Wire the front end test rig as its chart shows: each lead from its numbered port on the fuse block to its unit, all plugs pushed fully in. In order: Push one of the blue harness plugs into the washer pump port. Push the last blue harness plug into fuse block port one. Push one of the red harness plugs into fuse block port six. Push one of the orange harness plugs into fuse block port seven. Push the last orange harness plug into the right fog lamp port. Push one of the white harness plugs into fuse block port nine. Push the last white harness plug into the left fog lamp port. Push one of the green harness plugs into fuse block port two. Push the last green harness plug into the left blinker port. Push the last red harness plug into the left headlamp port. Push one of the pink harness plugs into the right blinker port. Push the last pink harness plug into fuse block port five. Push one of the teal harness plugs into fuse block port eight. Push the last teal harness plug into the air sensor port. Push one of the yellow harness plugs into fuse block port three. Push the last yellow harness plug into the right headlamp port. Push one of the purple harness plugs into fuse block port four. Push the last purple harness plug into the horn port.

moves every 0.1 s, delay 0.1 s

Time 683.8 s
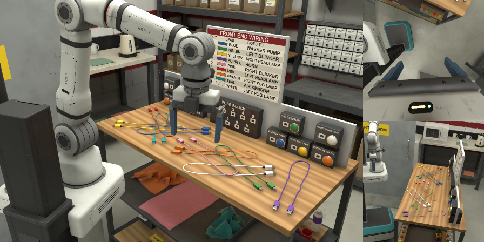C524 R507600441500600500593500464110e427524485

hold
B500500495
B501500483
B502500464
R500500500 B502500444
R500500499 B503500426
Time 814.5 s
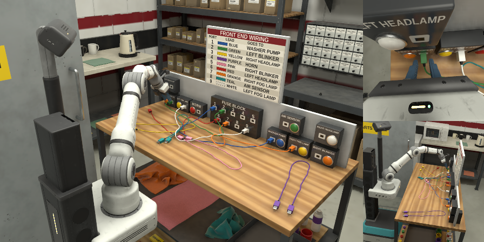C524 R480671706538584540573500431029e448610593

R480485482500483500500
R485494486500482500500
R488500488500481500500
R488501489500481500500
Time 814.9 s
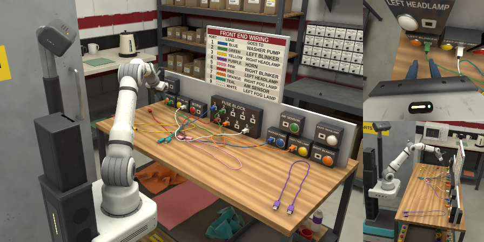C524 R472667699528584548587500450029e446598582

R488500489500481500500
R488501489500481501500
R488501488500481501500
R488501488500481500519
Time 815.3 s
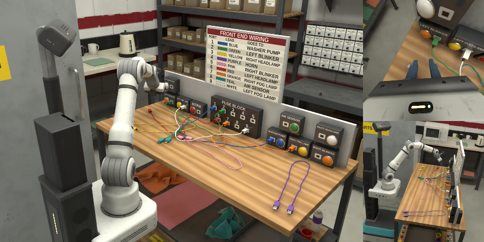C524 R467667694513584554597500477029e447592575

R487501489500481500500
R488502489500481500500
R488502488500481500500
R488503489500481500500
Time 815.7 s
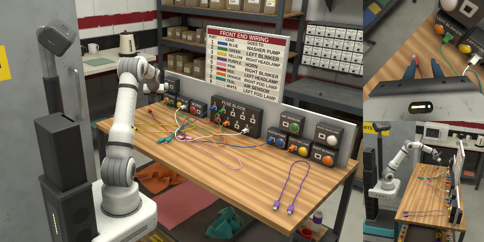C524 R462668689498583555600500504044e448589571

R488506492499483500500
R489509495499485500500
R491512500500490500500
R494513503500495500500
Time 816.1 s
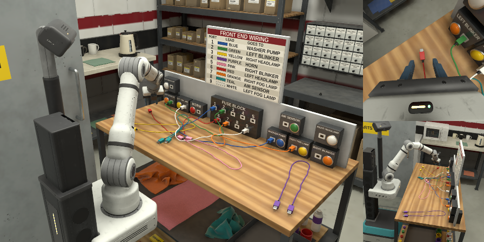C524 R457671686485584553596500527048e449588570

R497509503500498500500
R499502502500499500500
R500499500
hold
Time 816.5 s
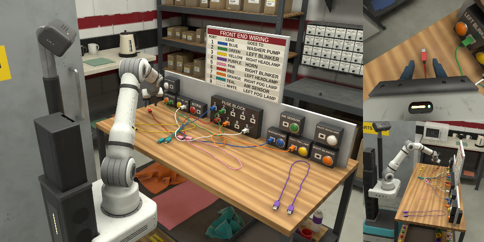C524 R456674687484584552595500530048e450590572

R500501500500500500478
R499506504
R498513509
R497518513
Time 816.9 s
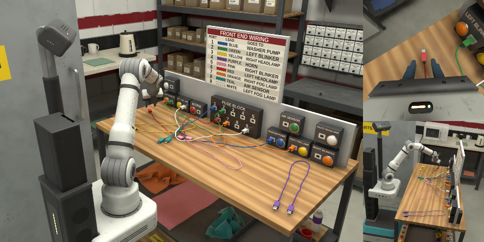C524 R455675688484584552595500530035e450591573

R497517513
R497515510
R498511507
R499505504
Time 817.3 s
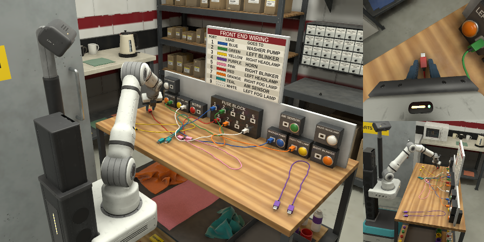C524 R454683693483584552595500530026e450595579

hold
hold
R500500499500500500474
hold
hold
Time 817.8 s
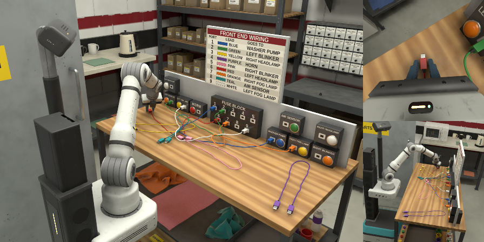C524 R454683693483584552595500530026e450596580

hold
hold
hold
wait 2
R501490499
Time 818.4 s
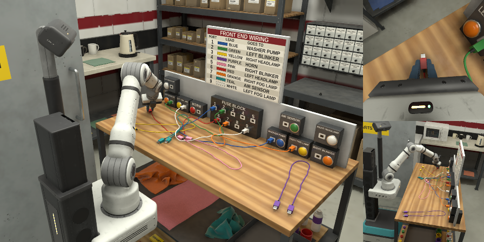C524 R454683693483584552595500530017e450596580

R502479497500501500500
R502472495500502500500
R503471495500504500500
R504470497500506500500
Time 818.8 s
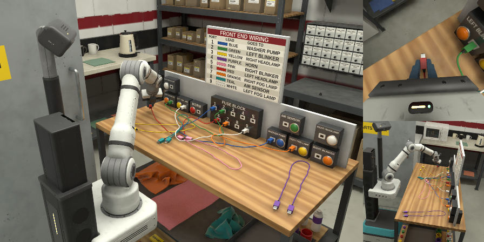C524 R455675692485584552596500528017e449594577

R505471497500507500500
R505476499500508500500
R505482500500510500500
R505486501500510500500
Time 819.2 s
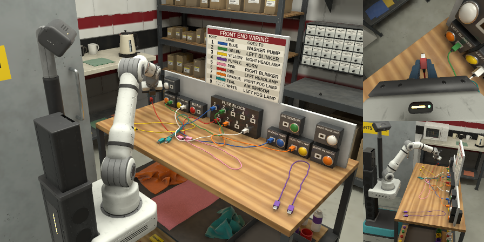C524 R457664691490584554598500518017e448590572

R505488502500510500500
R505492502500511500500
R505495502500511500500
R505495502500510500500
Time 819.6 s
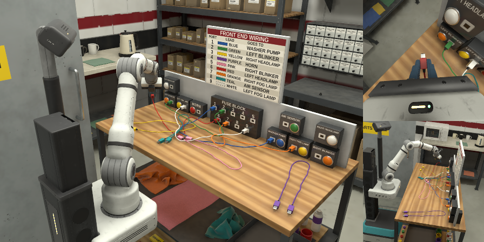C524 R459660692499584555600500502017e447589571

R505495502500510500500
R504495502500511500500
R504495502500511500500
R505495502500510500500
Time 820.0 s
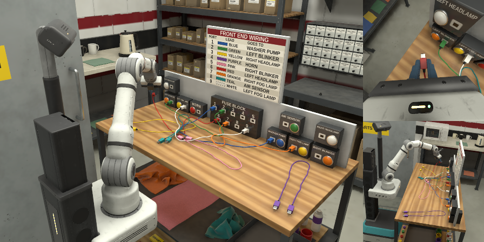C524 R461657693507584554599500486017e446589571

R505495502500510500500
R505495502500510500500
R505495502500511499500
R505495501500511499500
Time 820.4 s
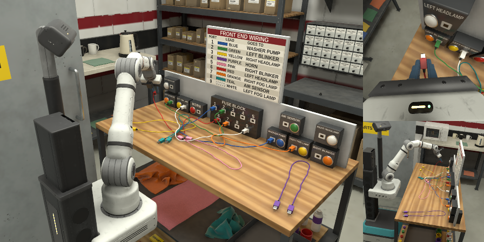C524 R463655694515584553596500472017e445590572

R504495501501510500500
R505495501500510500500
R505496502500511500500
R505496503500511500500
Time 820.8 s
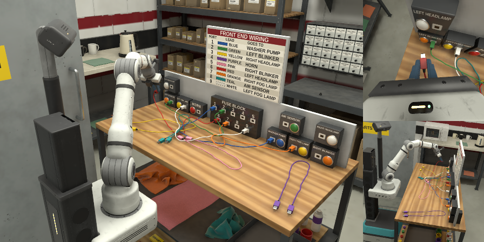C524 R466653695524583550590500457017e444591574

R505495502500510500500
R506495503500510500500
R507496504500510500500
R509498506500511500500
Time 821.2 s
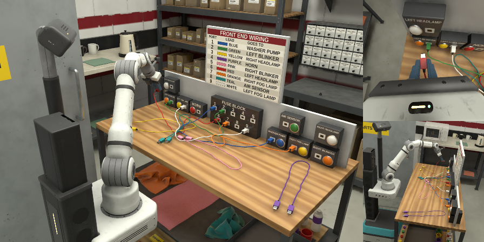C524 R468652696531583546583500444017e443593577

R512498509500511500500
R517501513500509500500
R520504516500508500500
R518505516501506500500
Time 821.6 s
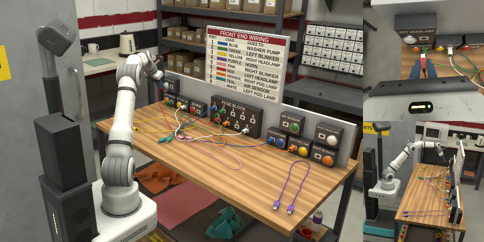C524 R474651700537584541574500432017e444599583

R513504513
R508501506500501499500
hold
hold
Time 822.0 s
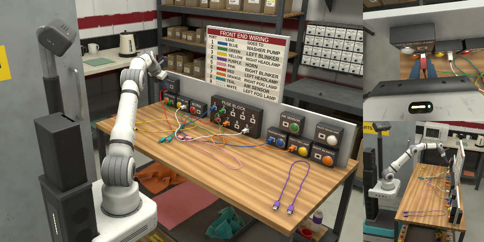C524 R479653705539583539571500429017e446606590

R499500500
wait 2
R500499500
R502499502
R503499503
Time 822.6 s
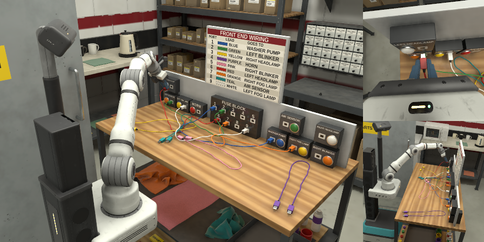C524 R479653705539583539571500429017e446606590

R504499504
R504498504
R504498504
R504500504
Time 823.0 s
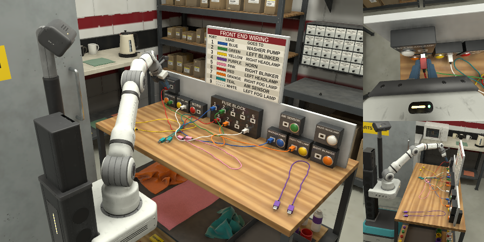C524 R480652706539583539571500429017e447608592

R504499504
R504500504
R504500504
R504500505
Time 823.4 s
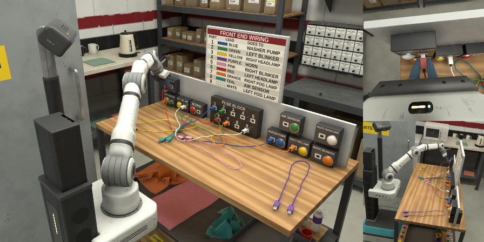C524 R482652708539583539571500429017e448611594

R505500506
R506500506
R506500507
R507500508
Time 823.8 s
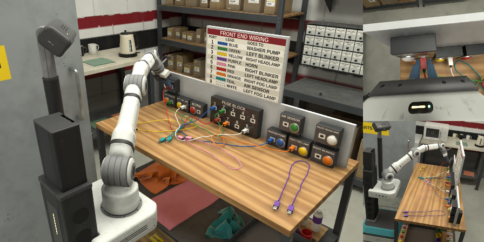C524 R483652709539584538570499429017e449614596

R508500509
R508500508
R500500501501500500500
hold
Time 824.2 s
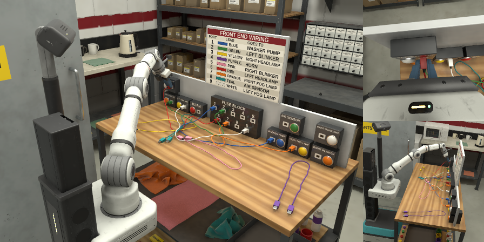C524 R484652710539585537570499429017e449618598

hold
hold
hold
hold
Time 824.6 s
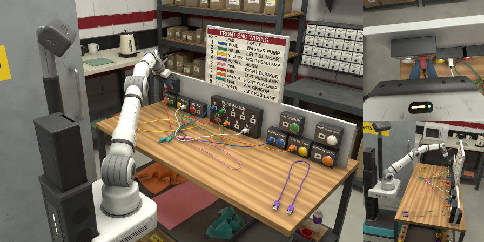C524 R484652710539584538570500429017e449616597

R500500501502499499500
R499500500
hold
hold
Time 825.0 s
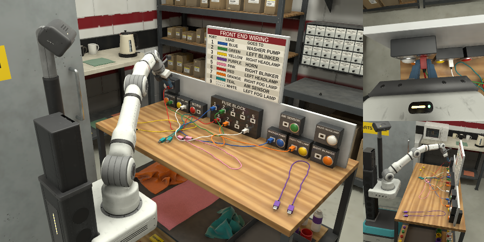C524 R484652710539583539571500429017e449614595

hold
R499500500500500500512
hold
hold
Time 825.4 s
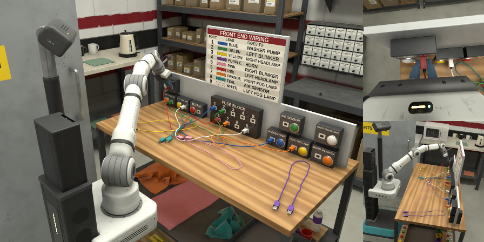C524 R484652710539583539571500429019e449614595

hold
R500498499
R495491494500499500500
R491484487500498500500
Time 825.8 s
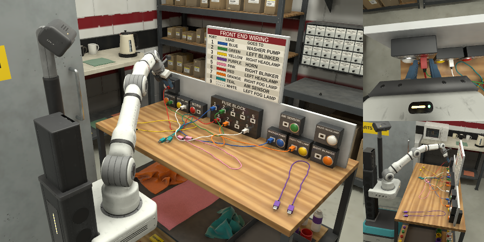C524 R483652710539583539571500429029e449614595

R490479475500493500500
R492482465500488501500
R499490461500484501500
R505500463500482500500
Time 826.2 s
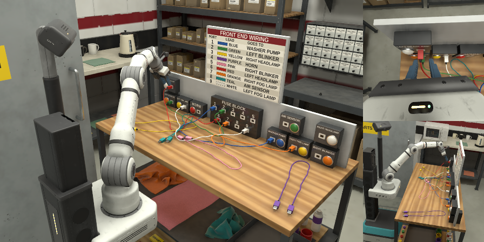C524 R480645700535583543577500437029e447599583

R509507466499481500500
R509508466499481500500
R509507466500481500500
R509508467500481501500
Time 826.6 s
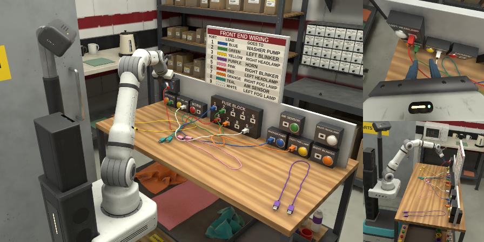C524 R483647685522583551592500460029e450586566

R509508466499481501500
R509508466499481500500
R509508466500481500500
R509508466500481500500
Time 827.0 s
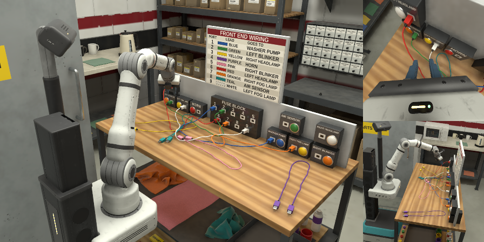C524 R487651671507583555599501487029e453580554

R509508466500481500500
R509508465499481500500
R510508465499481499500
R510508465500481499500
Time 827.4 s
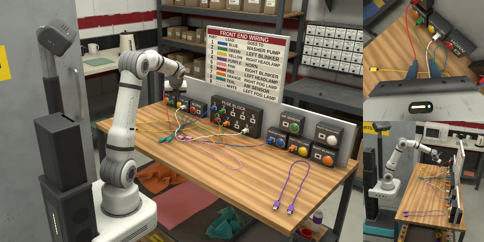C524 R491654656492583555599501514029e455577546

R509509464500480500500
R509509464500480500500
R509508465499481500500
R509508464499481500500
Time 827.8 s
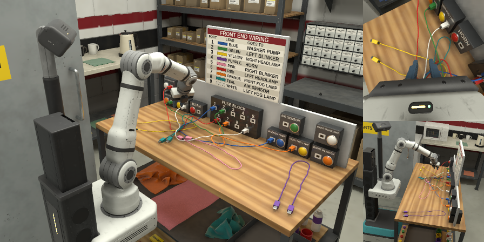C524 R495658641477583550591500541029e458576541

R510509464500481500500
R510509464500481500519
R510509463499481499500
R510509463499481499500
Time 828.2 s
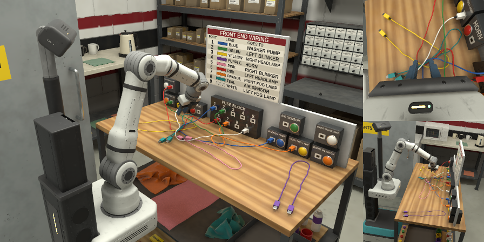C524 R499661626464583542576500565029e462577539

R509510464500481500500
R508511465500482500500
R506516469499483500500
R502519475499486500500
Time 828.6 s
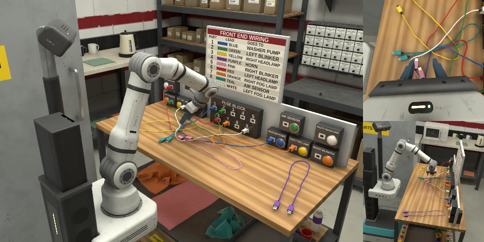C524 R503666611454583531556500583048e467577538

R498520486499491500500
R496517494500496499500
R497510499
hold
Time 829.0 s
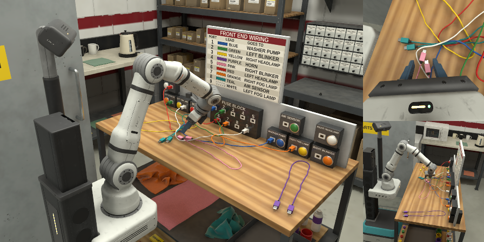C524 R503673604451584524543500590048e470579539

hold
R497505501500500500488
R493510502
R492511502
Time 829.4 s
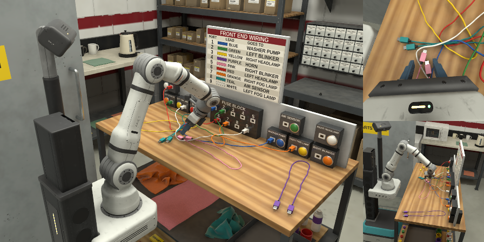C524 R502676604451584523543500590047e470579539

R494508502
R497504501
hold
R499500500
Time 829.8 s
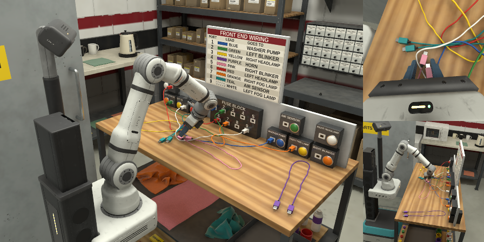C524 R500679604451584523543500590036e470579540

hold
R499501501500500500496
R497505502
R495509503
R494511504
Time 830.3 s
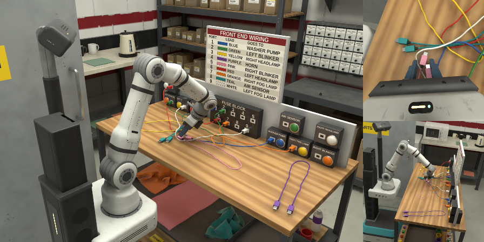C524 R499679605451584523543500590032e470579541

R494509503
R496505501
hold
R500500500
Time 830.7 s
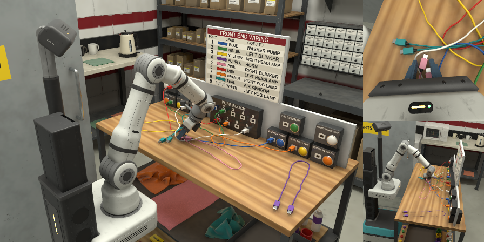C524 R497683606451584523543500590032e470580542

R500500500500500500468
hold
hold
hold
hold
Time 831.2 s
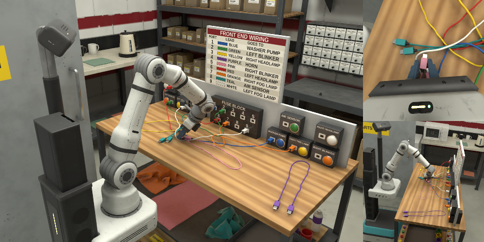C524 R497683606451584524543500590018e470580542

hold
hold
hold
hold
R506490497
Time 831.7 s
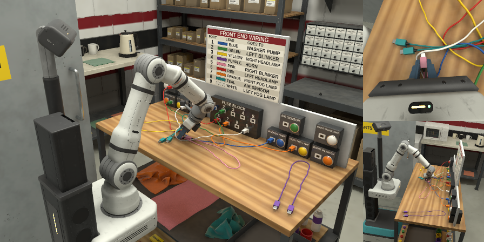C524 R497683606451584523543500590017e470580542

R513480494
R520470489500503500500
R525464485500506500500
R529462480500510500500
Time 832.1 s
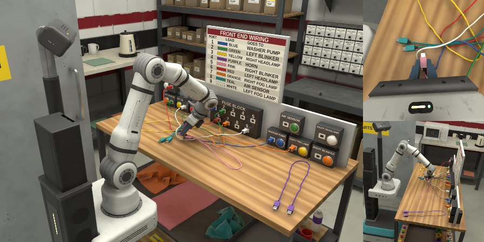C524 R502676604451584524545500590017e470579539

R531465476499514500500
R531474474499517500500
R530483473500518500500
R529491472500519500500
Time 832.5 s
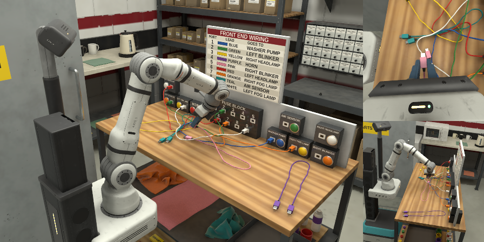C524 R515662594457584533561500579017e468576531

R528495473500520500500
R527496473500520500500
R527495473500519500500
R527495473499519500500
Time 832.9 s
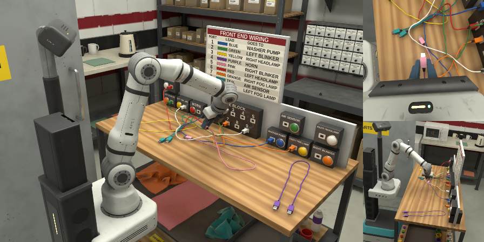C524 R527659583468584544581500559017e467575525

R527496473499519500500
R527496472500519499500
R528496472500519499500
R530497473500519500500
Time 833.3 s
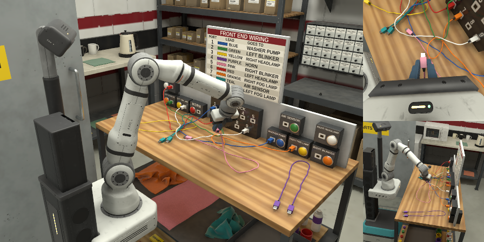C524 R539657571481584551594500534017e466574520

R533499475500520500500
R537501476499520500500
R540503477499519500500
R543504479500519500500
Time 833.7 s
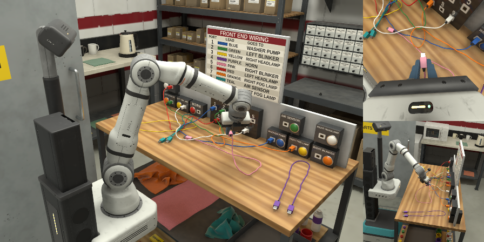C524 R553656561497584554600501505017e469575518

R544505479500520499500
R544504479500520499500
R545505479500519500500
R545505479499519500500
